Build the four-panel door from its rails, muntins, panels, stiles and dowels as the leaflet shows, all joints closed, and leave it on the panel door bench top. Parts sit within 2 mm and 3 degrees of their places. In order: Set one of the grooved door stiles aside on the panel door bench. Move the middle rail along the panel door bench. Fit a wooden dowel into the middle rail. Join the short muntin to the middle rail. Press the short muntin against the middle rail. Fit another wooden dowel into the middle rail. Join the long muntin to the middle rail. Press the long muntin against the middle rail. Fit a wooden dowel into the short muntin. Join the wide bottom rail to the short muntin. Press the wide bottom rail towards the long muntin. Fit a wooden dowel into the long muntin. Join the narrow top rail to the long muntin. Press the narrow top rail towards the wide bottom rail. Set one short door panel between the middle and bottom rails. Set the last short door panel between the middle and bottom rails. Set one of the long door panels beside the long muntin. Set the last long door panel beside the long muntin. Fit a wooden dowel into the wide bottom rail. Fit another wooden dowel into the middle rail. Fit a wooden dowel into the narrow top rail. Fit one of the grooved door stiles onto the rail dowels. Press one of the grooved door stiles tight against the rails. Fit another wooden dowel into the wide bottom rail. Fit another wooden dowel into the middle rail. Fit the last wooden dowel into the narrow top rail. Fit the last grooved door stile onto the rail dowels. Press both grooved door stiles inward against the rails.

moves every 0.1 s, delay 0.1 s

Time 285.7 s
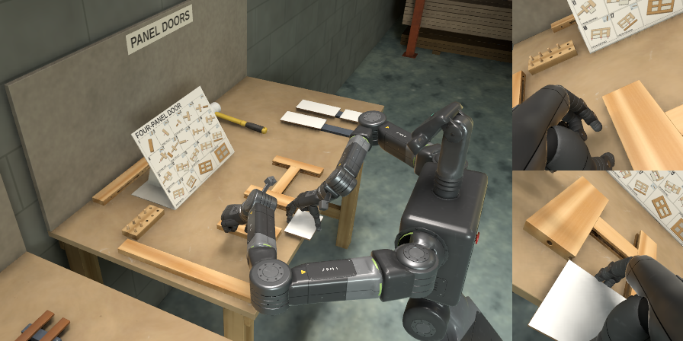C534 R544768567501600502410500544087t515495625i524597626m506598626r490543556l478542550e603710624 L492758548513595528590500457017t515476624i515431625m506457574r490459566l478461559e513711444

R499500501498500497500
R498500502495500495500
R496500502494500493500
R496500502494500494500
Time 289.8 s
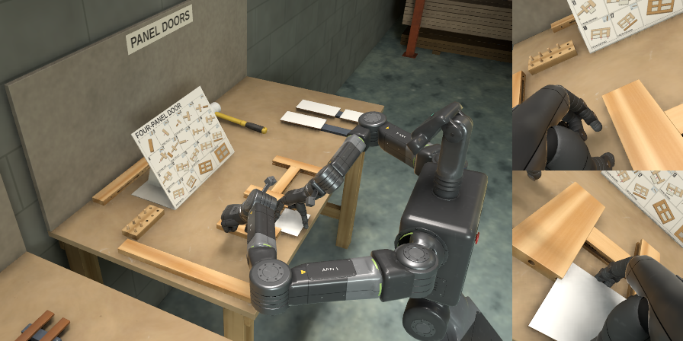C534 R532770572499600499410499544087t515495625i523597626m507597626r490543556l478542550e603711624 L492758548513595528590500456017t515476624i515431625m506457574r490459566l478461559e513711444

R491499504t501510501i499495500m500496500
R495498503t500503501i500498500m500499500
R499499501t500499500i500501500m500501500
Rt500499500i500500501m500501500
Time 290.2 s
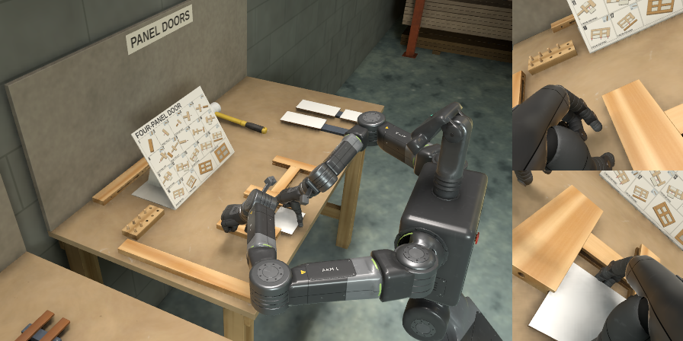C534 R529770574499600499410499544089t515494625i523598626m507598626r490543556l478542550e602711624 L492758548513595528590500456017t515476624i515431625m506457574r490459566l478461559e513711444

Rt500499500m500502500
Rt500498499i500501500m500503500
Rt500497499i500504499m500506500r500499501l500499501
Rt500497499i500507498m500506500r500499502l501497503
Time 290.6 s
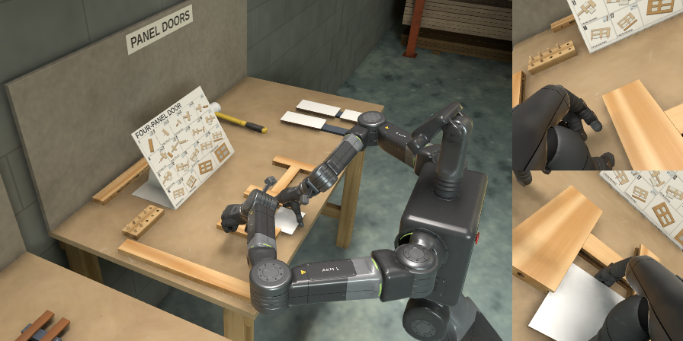C534 R529770574499600499410499544094t515492624i523599626m507601626r490543556l478542550e602711624 L492758548513595528590500456017t515476624i515431625m506457574r490459566l478461559e513711444

Rt500497499r500498506l500499504
Rr500499504l501498504
Rr500499507l501499505
Rr500499505
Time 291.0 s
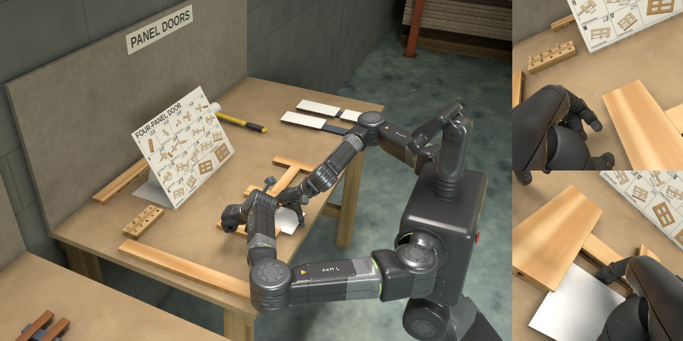C534 R529770574499600499410499544096t515489623i523606624m507606626r490541561l478540555e602711624 L492758548513595528590500457017t515476624i515431625m506457574r490459566l478461559e513711444

Rr500499504l500500504
Rl500500502
Rr500500501
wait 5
R501499499501500501500
R502497499502500504500
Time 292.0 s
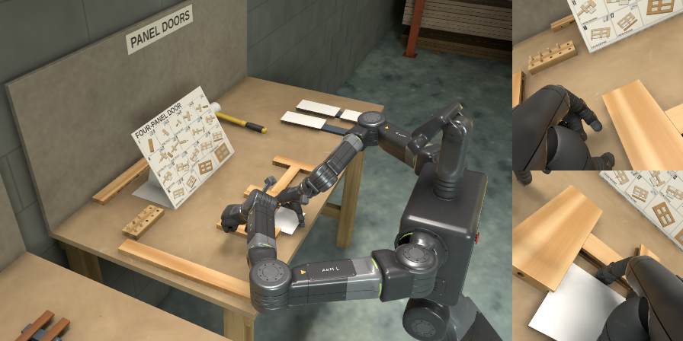C534 R529770574498600500410499544096t515488623i523606624m507606626r490540566l479539559e602711624 L492758548513595528590500456017t515476624i515431625m506457574r490459566l478461559e513711444

R503495498504500507500
R504493498506501511500
R504491498507500513500
R503492499507500513500
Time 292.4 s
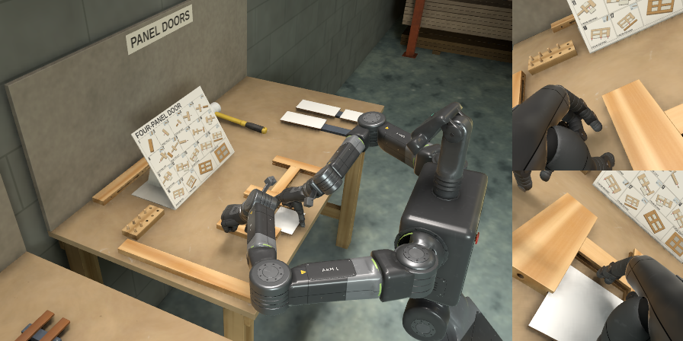C534 R530768573489599504411488544096t515488623i523606624m507606626r490540566l479539559e603712624 L492758548513595528590500456017t515476624i515431625m506457574r490459566l478461559e513711444

R500493500507500511500
R495495502505500508500e497500498
R490496505503500505500
R487498506
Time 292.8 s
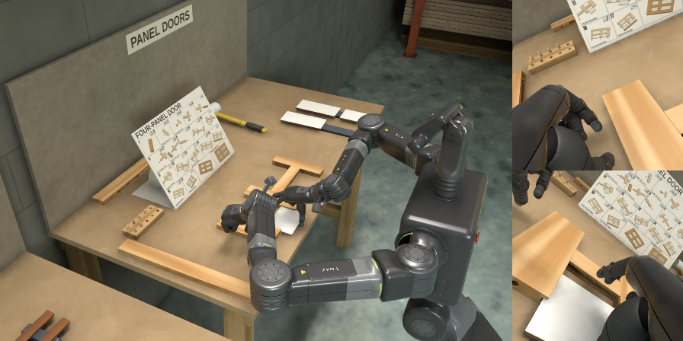C534 R529766574474596513414471542096t515488623i523606624m507606626r490540566l479539559e603713624 L492758548513595528590500457017t515476624i515431625m506457574r490459566l478461559e513711444

R487499506
R489499506
R492499505t501500500
R495499503
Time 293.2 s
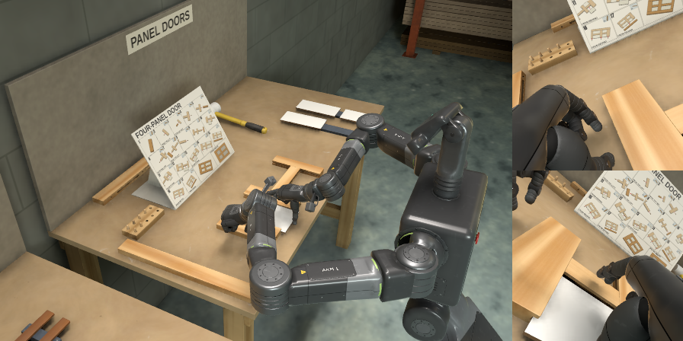C534 R523765577472595514415469542096t515488623i523606624m507606626r490540566l479539559e602713624 L492758548513595528590500457017t515476624i515431625m506457574r490459566l478461559e513711444

R497499502
hold
hold
Rt499500500
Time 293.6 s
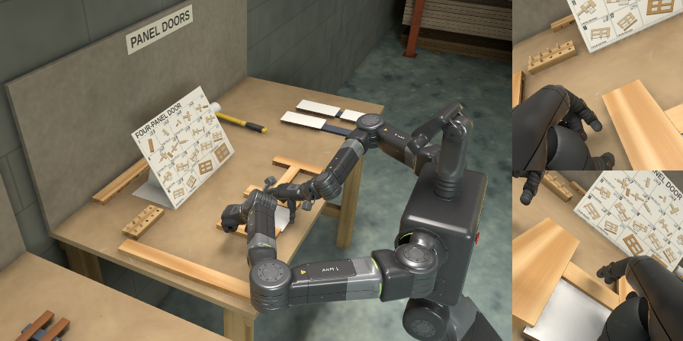C534 R521765578472595514415469542096t515487623i523606624m507606626r490540566l479539559e602713624 L492758548513595528590500456017t515476624i515431625m506457574r490459566l478461559e513711444

hold
Rt499501500
hold
R502496499 L501494499
R504492498 L501487499
R506485497 L501478500
R507477496e501486501 L501471500
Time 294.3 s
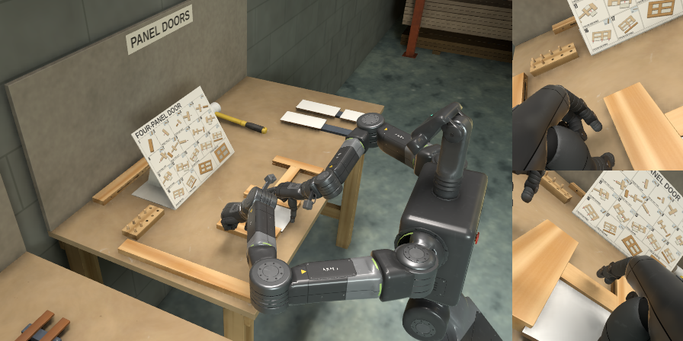C534 R522764577472595514415469542096t515488623i523606624m507606626r490540566l479539559e602712624 L492755548513595528590500457017t515476624i515431625m506457574r490459566l478461559e513710444

R506473497e501483501 L501469500
R503474498e501484501 L501473499
R502482499 L501482500
R501490499 L501490500
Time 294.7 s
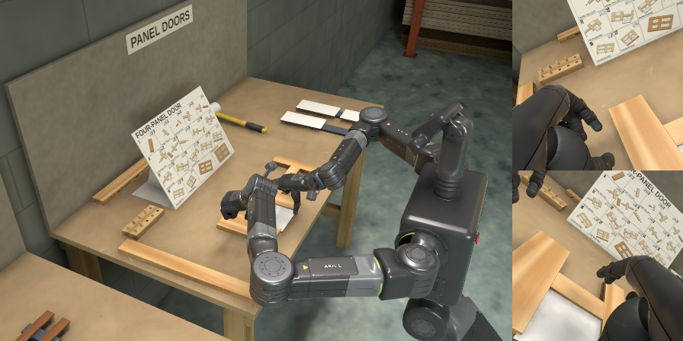C534 R524754576472595514415469542096t515488623i523606624m507606626r490540566l479539559e603707625 L492744548513595528590500457017t515476624i515431625m506457574r490459566l478461559e513705444

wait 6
L502499500
hold
hold
hold
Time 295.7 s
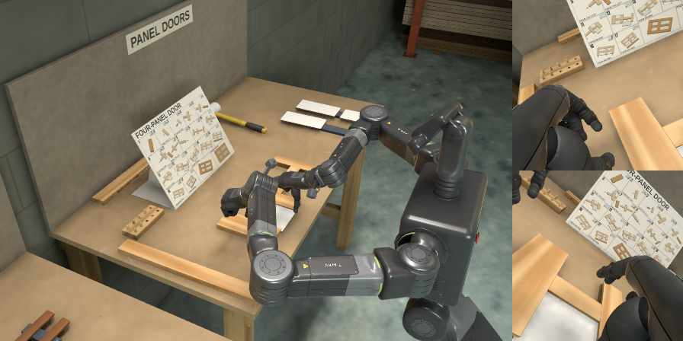C534 R524753576472595514415469542096t515488623i523606624m507606626r490540566l479539559e603705625 L492742548513595528590500456017t515476624i515431625m506457574r490459566l478461559e513704444

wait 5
B501499500
B507492501
B518481503
B528469505
B534463505
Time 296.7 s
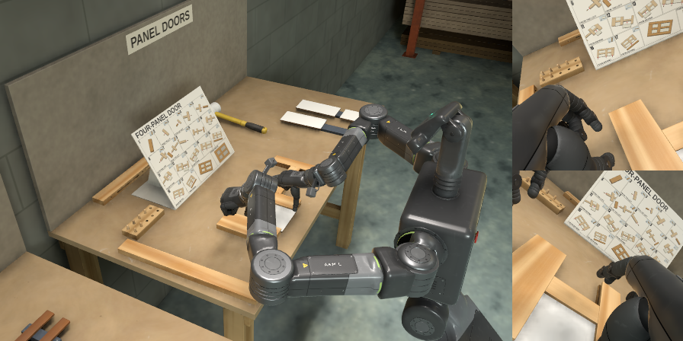C534 R523752578472595515415468541096t515488623i523606624m507606626r490540566l479539559e601705629 L491742550513595529590501457017t515476624i515431625m506457574r490459566l478461559e512704449

B534463505
B528470504
B517481503
hold
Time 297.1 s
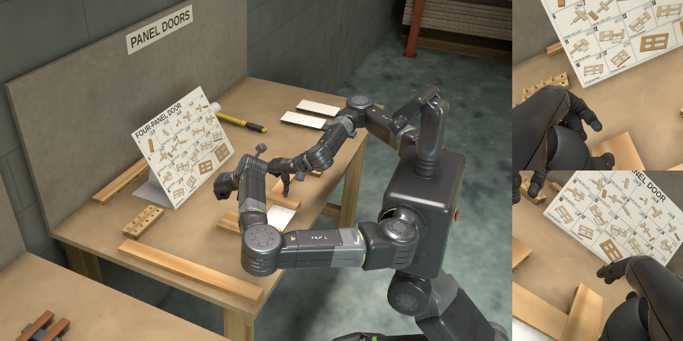C534 R515754599472595513414469541096t515488623i523606624m507606626r490540566l479539559e594705647 L484743571513595527591499458017t515476624i515431625m506457574r490459566l478461559e507704466

hold
hold
hold
L499502506500500500500
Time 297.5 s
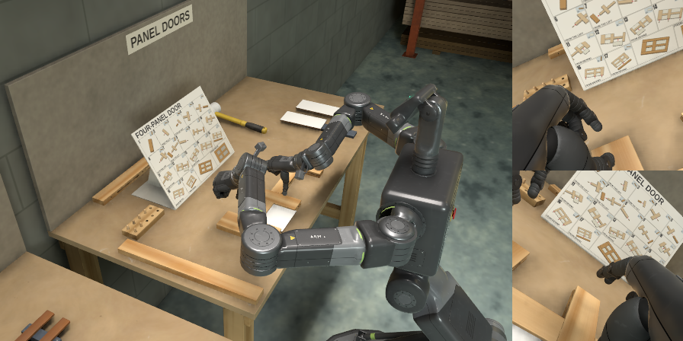C534 R516752598471595514414468540096t515488623i523606624m507606626r490540566l479539559e593705649 L484742569513595529591501458017t515476624i515431625m506457574r490459566l478461559e507704467

L499501504
hold
R502498498
hold
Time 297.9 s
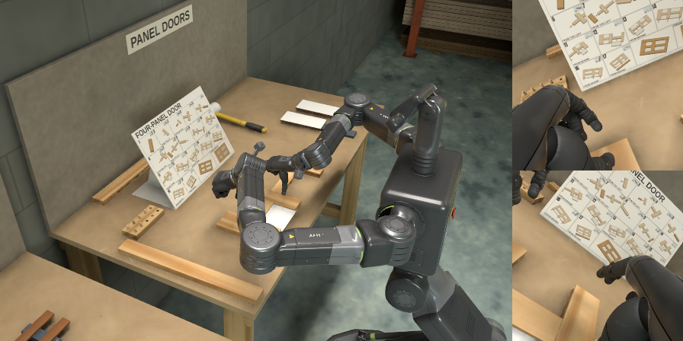C534 R515753600472595513414469540096t515488623i523606624m507606626r490540566l479539559e593705649 L484743571513595528591500458017t515476624i515431625m506457574r490459566l478461559e507704468

hold
hold
hold
hold
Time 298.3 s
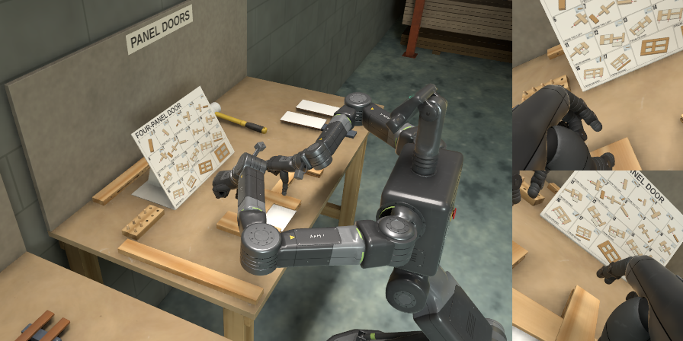C534 R515753599472595513414469540096t515488623i523606624m507606626r490540566l479539559e593705649 L484742571513595529591500458017t515476624i515431625m506457574r490459566l478461559e507704467

hold
hold
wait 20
R508499509499503500500
R515499521499506500500
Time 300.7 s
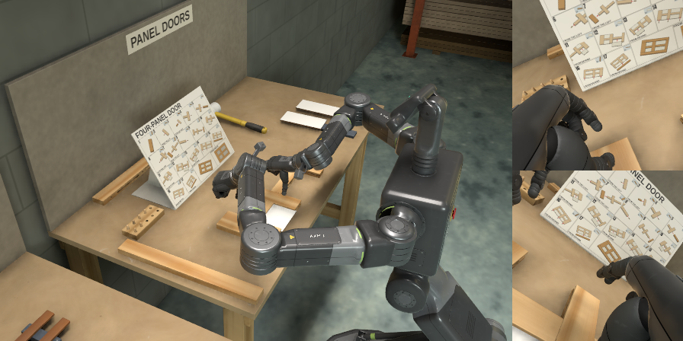C534 R515753600472595513414469541096t515488623i523606624m507606626r490540566l479539559e593705649 L484743571513595529591500458017t515476624i515431625m506457574r490459566l478461559e507704467

R523500534498510499500
R528500540498512499500e536499517
R531501545497513499500e541498516
R532500546497514499500e544499515
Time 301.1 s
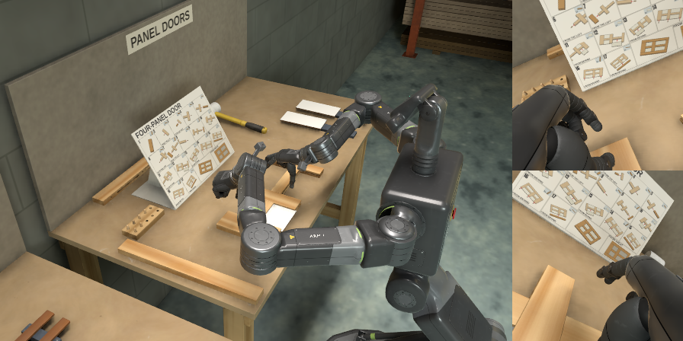C534 R525753614475596514421471553096t515488623i523606624m507606626r490540566l479539559e604706655 L484742571513595529591500458017t515476624i515431625m506457574r490459566l478461559e507704467

R532501547497514499500e545501512
R531500546498514499500e545500510
R531501546498514499500e544499507
R531500546497514499500
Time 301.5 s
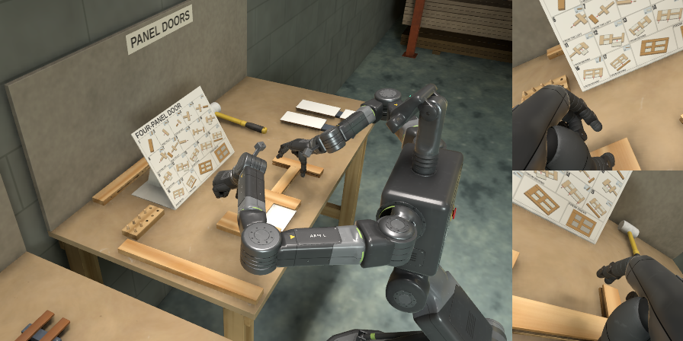C534 R537754634479597515432474569096t515488623i523606624m507606626r490540566l479539559e622706660 L484742571513595529591500458017t515476624i515431625m506457574r490459566l478461559e507704467

R531500547497514499500
R532500546497514499500
R532500546498514498500
R531500546498514499500
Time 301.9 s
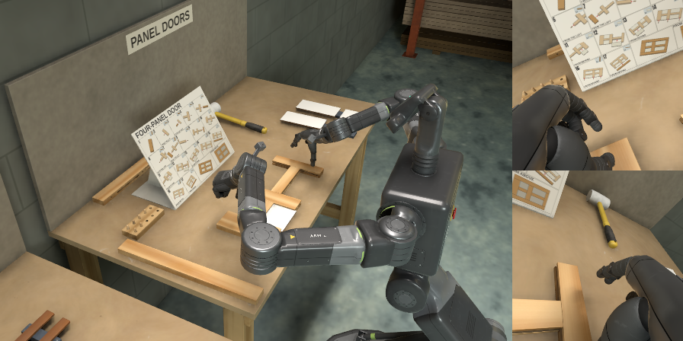C534 R550754653483598514447479582096t515488623i523606624m507606626r490540566l479539559e640706661 L484742571513595529591500458017t515476624i515431625m506457574r490459566l478461559e507704467

R531500546498514499500
R532500546497514499500
R532500546497514499500
R531499546498514499500
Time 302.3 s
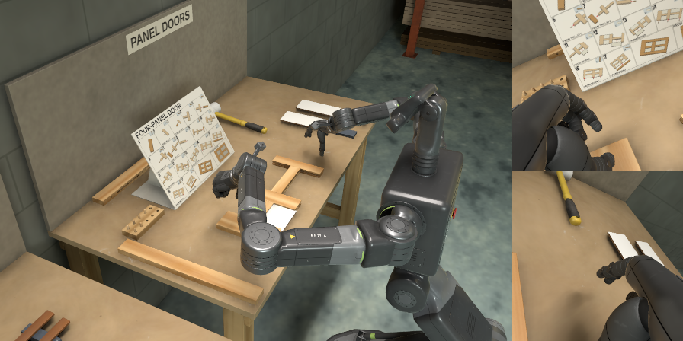C534 R562755673487598513464483592096t515488623i523606624m507606626r490540566l479539559e654707660 L484743571513595529591500458017t515476624i515431625m506457574r490459566l478461559e507704468

R531500545498514499500
R531500545498514499500
R532499546498514499500
R532499547498514499500
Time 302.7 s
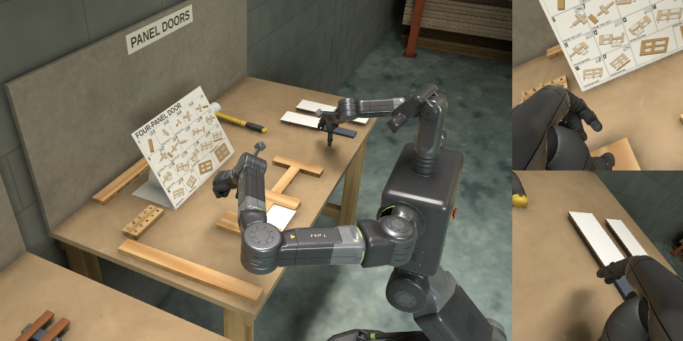C534 R575756692491599511482487598096t515488623i523606624m507606626r490540566l479539559e662707657 L484743571513595528591500458017t515476624i515431625m506457574r490459566l478461559e507704467

R532500547497514499500
R531499546497514499500
R531499545498514499500
R531498546498514499500
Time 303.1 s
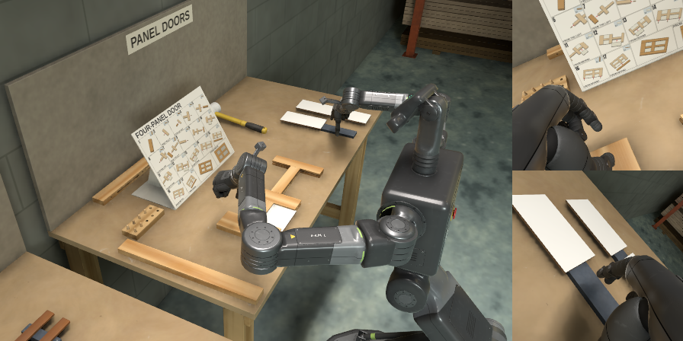C534 R588756712495600508502492600096t515488623i523606624m507606626r490540566l479539559e665707656 L484742571513595528591500458017t515476624i515431625m506457574r490459566l478461559e507704467

R531498546498514499500
R531499546498513499500
R532500546498514499500e483496506 Le499500501
R531500546498514499500
